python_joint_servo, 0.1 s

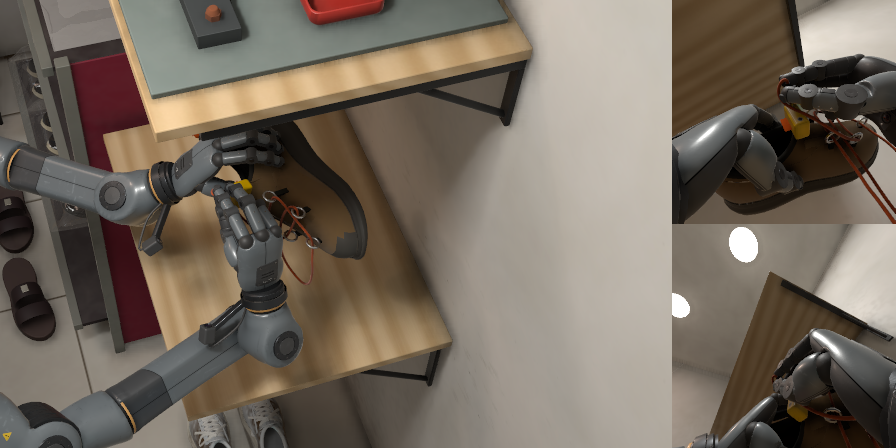R joints 32 22 -26 65 3 82 84, 578 -105 337, -14 92 37, 20 -34 92, 0, tips 18 37 123, 24 54 125, 6 53 124, -14 42 56. L joints 29 15 -39 87 -94 -34 119, 658 -57 303, 94 -28 -19, -20 -1 -98, 58, tips 17 -9 124, 27 -81 125, 6 -85 125, -16 -88 121. Torso joints 653. Camera 324 -1005 1558, 25 53 -81, 93 -36 5
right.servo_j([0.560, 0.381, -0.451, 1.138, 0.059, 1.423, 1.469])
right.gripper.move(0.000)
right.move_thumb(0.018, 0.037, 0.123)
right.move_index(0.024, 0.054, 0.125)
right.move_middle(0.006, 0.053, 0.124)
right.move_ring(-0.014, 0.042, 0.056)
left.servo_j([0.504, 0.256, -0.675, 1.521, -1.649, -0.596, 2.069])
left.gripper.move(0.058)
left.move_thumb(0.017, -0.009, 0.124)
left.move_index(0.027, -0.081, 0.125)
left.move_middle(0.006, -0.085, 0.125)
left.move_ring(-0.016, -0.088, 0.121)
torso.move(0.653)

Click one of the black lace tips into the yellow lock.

right.servo_j([0.560, 0.380, -0.451, 1.137, 0.059, 1.421, 1.467])
right.move_thumb(0.021, 0.064, 0.111)
right.move_index(0.023, 0.037, 0.118)
right.move_middle(0.006, 0.041, 0.117)
right.move_ring(-0.013, 0.042, 0.057)
left.servo_j([0.502, 0.261, -0.679, 1.531, -1.658, -0.599, 2.081])
left.gripper.move(0.043)
left.move_thumb(0.023, -0.060, 0.108)
left.move_index(0.027, -0.054, 0.119)
left.move_middle(0.006, -0.071, 0.122)
left.move_ring(-0.022, -0.082, 0.121)
